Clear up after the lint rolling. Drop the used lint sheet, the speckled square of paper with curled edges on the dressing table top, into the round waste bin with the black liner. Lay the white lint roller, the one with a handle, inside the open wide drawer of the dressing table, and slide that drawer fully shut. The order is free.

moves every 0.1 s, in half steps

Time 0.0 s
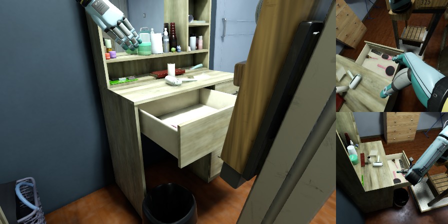C523 R465499421525565571569540439096t515488623i521606624m504606625r487607622l472604602e502404365

R502498499
Rm500498500
Ri498500500m500481499r500489501l500498501
Ri496500500m500456485r500458494l502476507
Ri495500500m502446462r502437467l506446496
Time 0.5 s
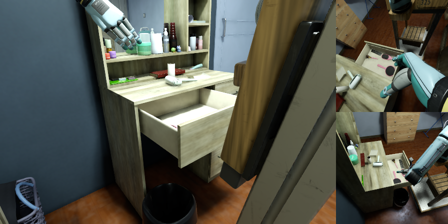C523 R465499421525565571569540439091t515488623i519605624m504582622r487588622l472596606e502405365

Rm502461457r503451448l507440468
Ri498500500m502484471r502479458l505464455
Rl501490466
Rm500499494l500501485
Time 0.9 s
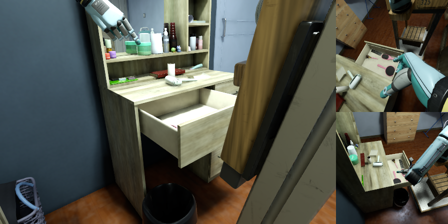C523 R465499421525565571569540439072t515488623i515605624m506544579r490539571l479538566e502405365

Ri500499500m500500495r500501495
R503500501505500502500t500503501i500496501l500501497
R505504506514498502500t500507501i500494501
R511510512530496502500t500510501i500492501
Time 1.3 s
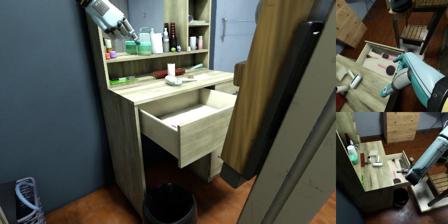C523 R465499421525563573568542440066t515491624i515601625m506544574r490540566l478539560e502404365

R516516523547494505500t500511500i500490500l501500500
R523522531563494508500t500510500i500490500
R525526536571492511500t500510500i500490500
R529530544571490520500t500510500i500490500
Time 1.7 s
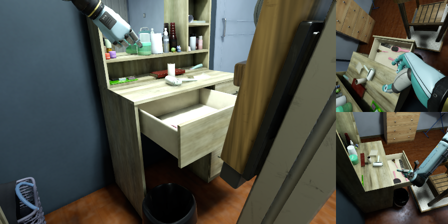C523 R468501426521542588568558456048t515503624i515589625m506544574r490540566l479539560e499405359

R533532551569488530500t500511500i500489500
R537532560562488542500t500510500i500495500
R539532563554488553500t500503500i500495500
R541530567541490562500t500502500e488510468
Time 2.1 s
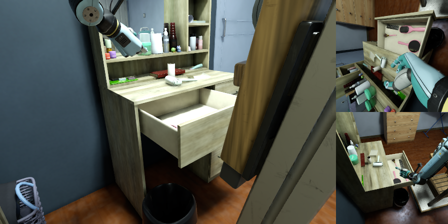C523 R473506437510503599554584492030t515516624i515578625m506544574r490540566l479539560e496408352

R539528568527492571500t500498500i499500500
R539524568514498576500t500508499i500492499m500500499r500500499l500500499
R538524566504504579500t500501500i500499500m501500500r500500501l500499500
R537522564496512576500t500503500i500497500m501500500r500500501l500499500
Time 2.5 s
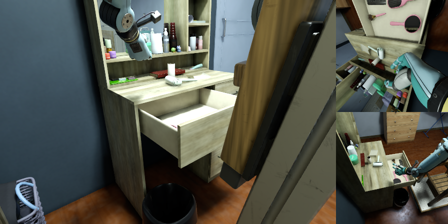C523 R479510449509494599513599505024t515519624i515573625m506544574r490540566l479539559e495409350

R536520562489518575500t500499500i500502500m500500501l500500501
R534516563484522573500i500501500
R534514563481526573500r500500499
R533514564479530569500
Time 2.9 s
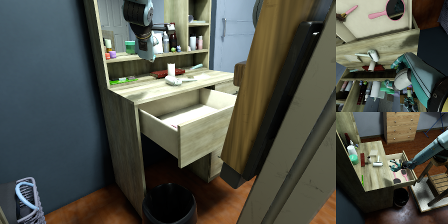C523 R485514459520506598475597500025t515519624i515575625m506544575r490540567l478539560e500405360

R533514564475534566500l500500499
R533512564474538563500
R534512563471540562500
R533512564471544557500
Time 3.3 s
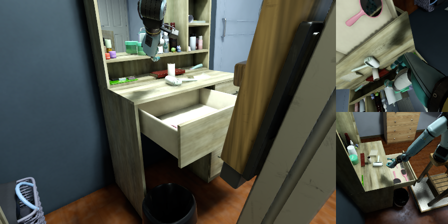C523 R491518470533530590439579496026t515519624i515575625m506544575r490540566l478539559e513401378

R533512564468544557500
R532512562467546555500
R534512563466548553500
R534512561465548551500
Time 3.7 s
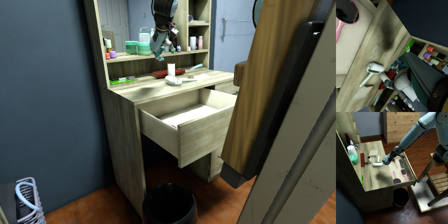C523 R497522481541561568414552505026t515519624i515575625m506544575r490540566l478539559e525400393

R533514560465548549500
R533514560462546549500
R534516557462546549500e539526568
R533516555462546549500e540530569
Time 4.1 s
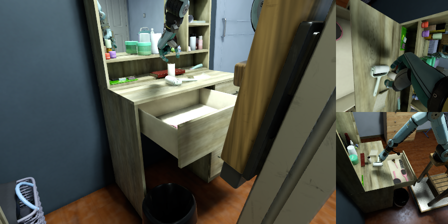C523 R502526491535585540407528522026t515519624i515575625m506544575r490540566l478539559e532404405

R533518553463546550500e545534571
R533518551461546551500e543538570
R533520548461544551500
R533522546462542553500
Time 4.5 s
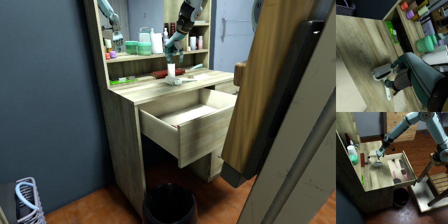C523 R507530499514598511410508544026t515519624i515575625m506544575r490540566l478539559e539410417

R531524543463540555500
R532526540463540555500
R531526538463540555500
R532530536463542555500
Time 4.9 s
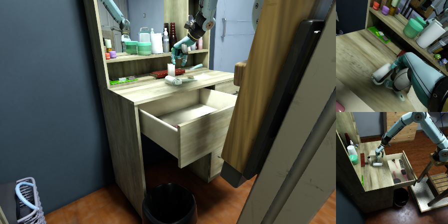C523 R511535505482598489423494564026t515519624i515575625m506544575r490540566l478539559e548420429

R529532535465544554500
R529538535467546550500
R531548538471544544500
R529550535477534534500e552566545
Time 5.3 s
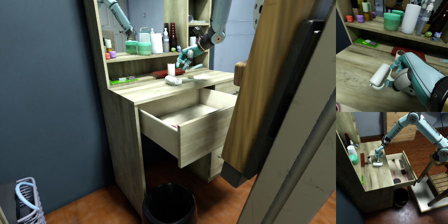C523 R515541512450584479446489584026t515519624i515575625m506544575r490540566l478539559e558431439

R524548530486522521500
R514532520494512510500
hold
hold
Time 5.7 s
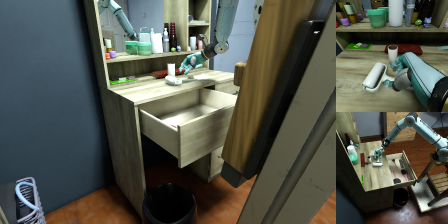C523 R518548516440577479456490589026t515519624i515575625m506544575r490540566l478539559e563439444

hold
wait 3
R500494496
hold
hold
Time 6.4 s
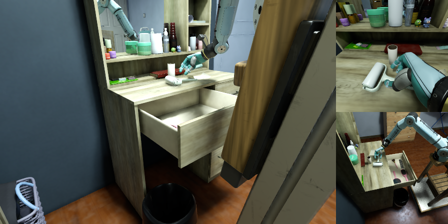C523 R518548516440577479456490589026t515519624i515575625m506544575r490540566l478539559e563438444

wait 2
R496500497
R494504496500498500500
R493508495
R493508495
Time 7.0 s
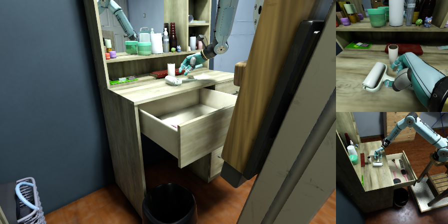C523 R517549516440577479456490589026t515519624i515575625m506544575r490540566l478539559e563439445

R493508495
R491508496
R491508496
R494510496501498502500
